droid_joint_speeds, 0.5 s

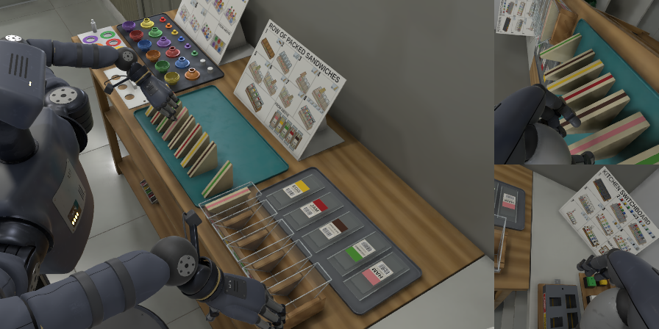R joints -15 131 24 121 96 -48 55, 493 -274 302, 0 0 -100, 100 0 0, 96, tips 15 -12 123, 21 106 124, 4 106 125, -13 107 122, -28 104 102. L joints 87 133 -105 114 130 -47 -114, 258 546 99, 43 25 -87, -50 87 0, 21, tips 15 -22 125, 15 -72 125, 7 -44 74, -10 -41 66, -21 -39 60. Torso joints 701. Base. Camera 492 -704 1111, 1 71 -71, 100 -1 0

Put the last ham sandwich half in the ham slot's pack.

[-0.01, 0.00, 0.00, 0.00, 0.00, 0.00, 0.00, 0.00, 0.000, 0.000, 0.000, 0.000, 0.000, 0.000, 0.000, 0.000, 0.000, 0.000, 0.000, 0.000, 0.000, 0.000, 0.000, 0.03, -0.03, -0.07, -0.03, -0.01, 0.03, -0.03, 0.79, 0.000, 0.000, 0.000, 0.000, 0.000, 0.000, 0.000, 0.000, 0.000, 0.000, 0.000, 0.000, 0.000, 0.000, 0.000, 0.000, 0.000, 0.000, 0.000]
